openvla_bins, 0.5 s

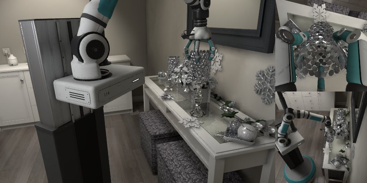R 318 -176 1061, 11 92 37, 49 -37 79, 91, tips 0 -53 146, 50 -17 146, 31 43 146, -32 44 146, -51 -17 146. Camera 558, -5 -94 -33

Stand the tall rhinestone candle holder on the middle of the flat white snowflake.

106 156 118 128 128 128 123 128 128 128 128 128 128 128 128 128 129 128 128 128 129 128
